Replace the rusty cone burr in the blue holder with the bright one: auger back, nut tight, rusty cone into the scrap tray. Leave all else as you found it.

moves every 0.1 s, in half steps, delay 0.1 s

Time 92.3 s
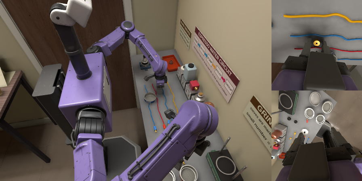C547 R530643308500600500432500427094e465620265 L522718449500600500500500400038e474634511

L500510500
hold
hold
L500500500500500500462
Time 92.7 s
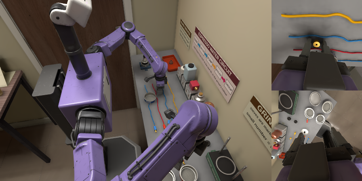C547 R530643308500600500432500427094e465620265 L522720448500600500500500400038e475634511

hold
hold
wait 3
L500488500
L499474502
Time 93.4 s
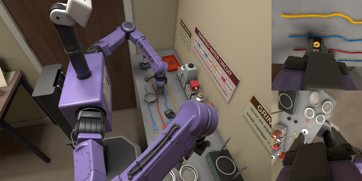C547 R530643308500600500432500427094e465620265 L522720448500600500500500400023e475634511

L498448506500498500500
L496426513500490500500
L488418536500472500500e453470528
L480422565500450500500e431476539
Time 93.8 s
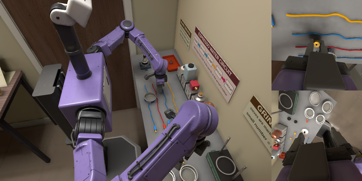C547 R530643308500600500432500427094e465620265 L522713449500600500501500400023e473631512

L470434593500428500500e405490553
L465444613500412500500e390500555
L462450624499402502500
L461454628499398502500
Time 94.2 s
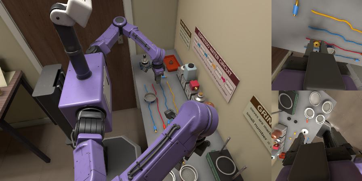C547 R530643308500600500432500427094e465620265 L519702461501600500532499405023e461629519

L458454630499398502500
L458456630501398502500
L458456630501398502500
L460456630501396502500
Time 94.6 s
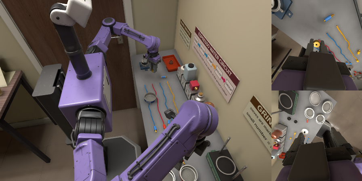C547 R530643308500600500432500427094e465620265 L512694483501600499580499440023e438634526

L460458632501396502500
L460462632502396501500
L459468634502398501500
L460476630502400501500
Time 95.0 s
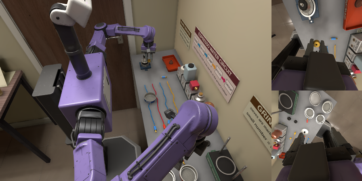C547 R530643308500600500432500427094e465620265 L506687503500600500600500490023e425643527

L464490617499412502500
L469506597499428502500
L478518566502450501500
L487526540502470501500
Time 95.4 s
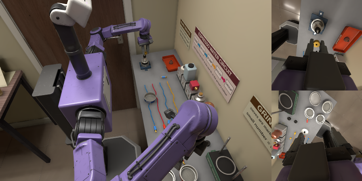C547 R530643308500600500432500427094e465620265 L502686518500600499595500531023e419647526

L493522519
L498516508
hold
hold
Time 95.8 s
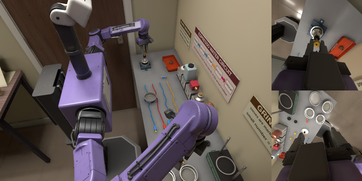C547 R530643308500600500432500427094e465620265 L500689523500600500590500543023e417649525

hold
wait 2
L500502500
L499506502
L499510502
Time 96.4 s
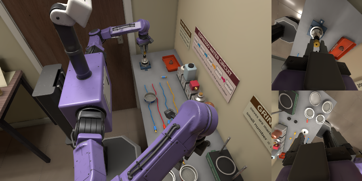C547 R530643308500600500432500427094e465620265 L500690523500600500590500543023e417649525

L499514502
L500514500
L498514499
L498514499
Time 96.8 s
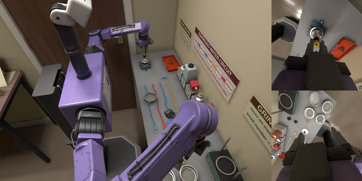C547 R530643308500600500432500427094e465620265 L500692524500600500590500543023e417649525

L500518500
L502516501
L500500500
hold
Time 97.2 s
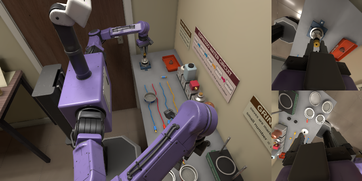C547 R530643308500600500432500427094e465620265 L500693524500600500590500543023e417649525

hold
hold
hold
hold
L502500501500546500500
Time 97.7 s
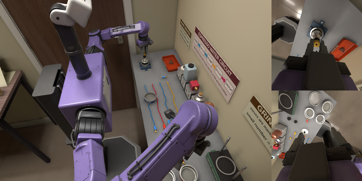C547 R530643308500600500432500427094e465620265 L500693524500600500590500543023e416649525

L502500501500592500500
L502502501500632500500
L502502499500650500500
L502502499500656500500
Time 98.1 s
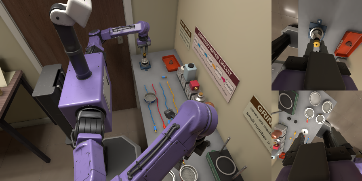C547 R530643308500600500432500427094e465620265 L500693524500600500600500510023e417650525

L502502499500658500500
L502502499500658500500e501516498
L501502498500658500500
L501502498500658500500
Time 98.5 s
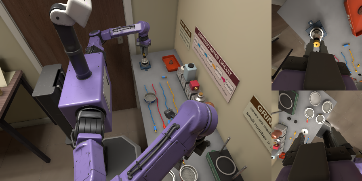C547 R530643308500600500432500427094e465620265 L500693524500600500567500426023e417652525

L501502498500658500500
L501502498500658500500e503520497
L501502498500658500500
L501502498500658500500
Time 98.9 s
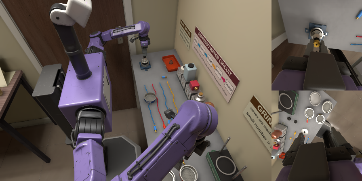C547 R530643308500600500432500427094e465620265 L500693523500600500490500400023e418654524

L500502500500660500500
L498502499500660500500
L498504499500660500500
L498504499500658500500e501510498
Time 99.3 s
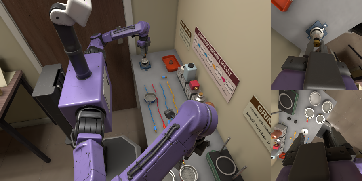C547 R530643308500600500432500427094e465620265 L500693523500600500426500433023e418656524

L500504500500658500500
L499504502500658500500e500500500
L499504502500658500500
L499504502500658500500e498500499
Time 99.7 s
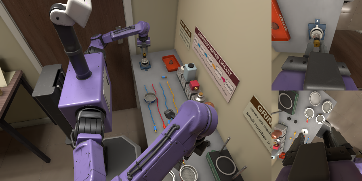C547 R530643308500600500432500427094e465620265 L500693523500600500402500521023e418657524

L499504502500658500500
L499504502500658500500e494498500
L499504502500658500500
L501504502500658500500e496496501
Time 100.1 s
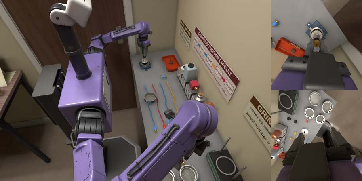C547 R530643308500600500432500427094e465620265 L499693523500600500441500581023e418658524

L501504502500656500500
L501504502500636500500
L501504502500610500500
L502504501500570500500
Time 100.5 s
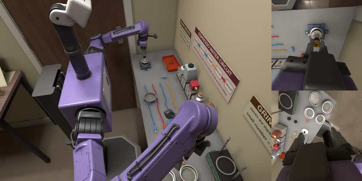C547 R530643308500600500432500427094e465620265 L499693524500600500526500597023e418658524

L502504501500538500500
hold
hold
hold
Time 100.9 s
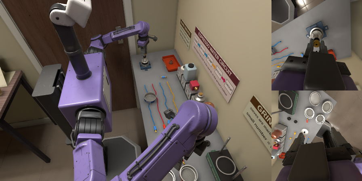C547 R530643308500600500432500427094e465620265 L499693524500600500547500588023e418659523

hold
L502500501500500500500
hold
hold
hold
L500500500500500500500
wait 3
L502500501500496500510
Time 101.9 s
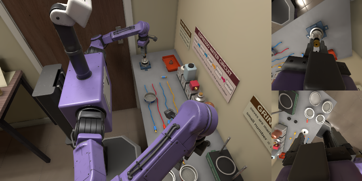C547 R530643308500600500432500427094e465620265 L499693524500600500548500588023e418659523

L502502501500480500500
L502504501500458500500
L500502500500420500500
L500500500500386500500
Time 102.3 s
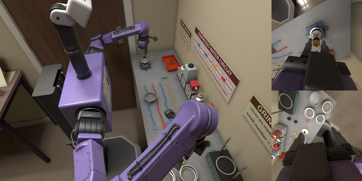C547 R530643308500600500432500427094e465620265 L500693524500600500541500591033e418658524

L500500500500362500500
L500500500500350500500
L500500500500344500500
L500500500500342500500e498490501
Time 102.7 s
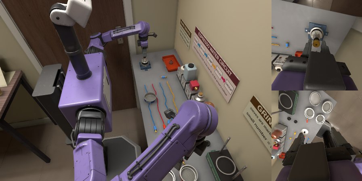C547 R530643308500600500432500427094e465620265 L500693524500600500468500595033e417654524

L500500500500342500500
L500500500500342500500
L500500500500342500500
L500500500500342500500
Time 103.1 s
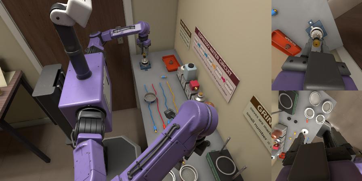C547 R530643308500600500432500427094e465620265 L500693524500600500408500540033e417652525

L501498498500342500500
L501498498500342500500
L500498500500342500500
L500500500500342500500
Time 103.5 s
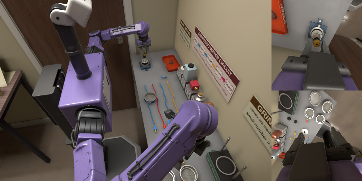C547 R530643308500600500432500427094e465620265 L500693524500600500409500459033e416650525

L500500500500342500500
L500500500500342500500
L501500498500342500500
L501500498500342500500
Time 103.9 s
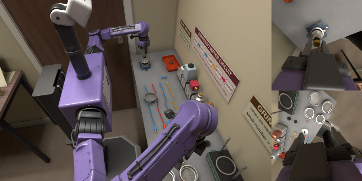C547 R530643308500600500432500427094e465620265 L500693524500600500460500408033e416649525

L500500500500342500500
L500498500498342499500
L500500500498342499500
L500498500498342499500
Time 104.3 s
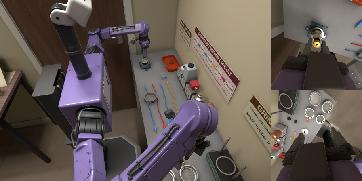C547 R530643308500600500432500427094e465620265 L500693524500600501541500409033e416647525

L500500500500342500500
L500500500500342500500
L500500500500342500500
L500500500500348500500
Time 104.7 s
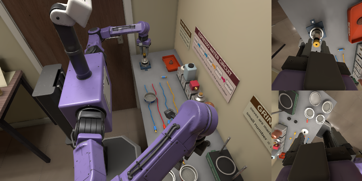C547 R530643308500600500432500427094e465620265 L500693524500600500598500479033e416646525

L500500500500382500500
L500498500500422500467
L500500500500464500500
L500500500500498500500
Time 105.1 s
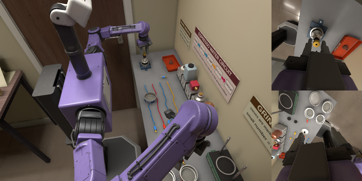C547 R530643308500600500432500427094e465620265 L500693523500600500592500539024e416645525

L502500501500548500500
L502500501500594500500
L502500501500630500500
L502500501500648500500
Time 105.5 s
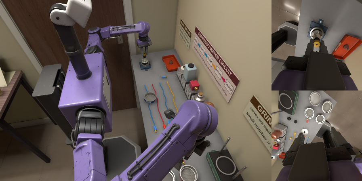C547 R530643308500600500432500427094e465620265 L500693523500600500599500516023e416645525

L502500501500656500500e502514499
L502500501500660500500
L502500501500660500500
L502500501500660500500
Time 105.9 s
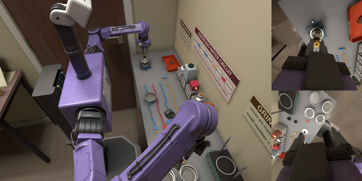C547 R530643308500600500432500427094e465620265 L500693523500600500579500439023e416647525

L502500501500660500500
L502500501500660500500
L502500501500660500500
L502500501500660500500
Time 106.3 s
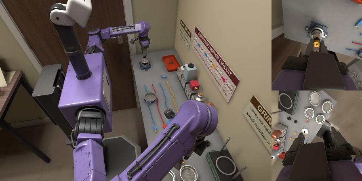C547 R530643308500600500432500427094e465620265 L500693523500600500518500402023e416648525

L502500501500660500500
L502500501500660500500
L502500501500660500500
L502500501500660500500
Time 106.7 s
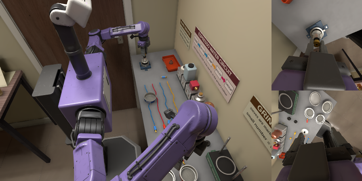C547 R530643308500600500432500427094e465620265 L500693523500600500439500421023e417649525

L502500501500660500500
L502500501500660500500e501516498
L502500501500660500500
L502500501500660500500
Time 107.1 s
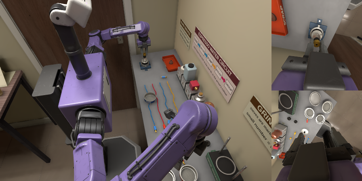C547 R530643308500600500432500427094e465620265 L500693523500600500400500502023e417651525

L502500501500660500500
L502500501500660500500
L502500501500660500500
L502500501500660500500e505522497
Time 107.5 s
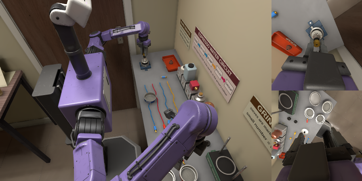C547 R530643308500600500432500427094e465620265 L500693523500600500435500576023e417653524

L502500501500660500500
L502500501500656500500
L502500501500634500500
L502500501501604498500
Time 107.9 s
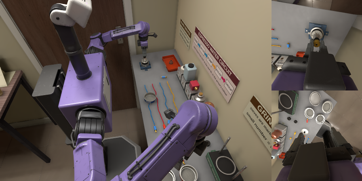C547 R530643308500600500432500427094e465620265 L500693523500600500512500599023e418656524

L502500501501566498500
hold
hold
hold
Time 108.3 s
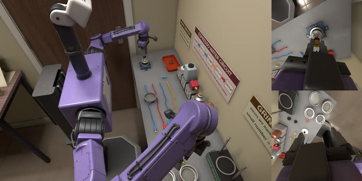C547 R530643308500600500432500427094e465620265 L500693523500600500546500589023e418657524

hold
hold
L502500501500484500510
L502500501500460500500
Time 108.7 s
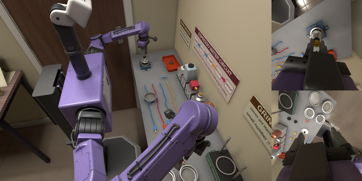C547 R530643308500600500432500427094e465620265 L500693523500600500546500589033e418657524

L500500500500422500500
L500500500500386500500
L498500499500362500500
L500500500500350500500e499486502
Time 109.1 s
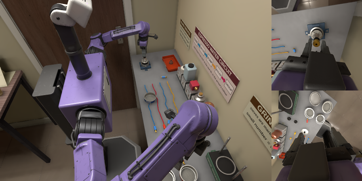C547 R530643308500600500432500427094e465620265 L500693523500600500508500600033e418656524

L500500500500344500500
L500500500500342500500
L500500500500342500500
L500500500500342500500
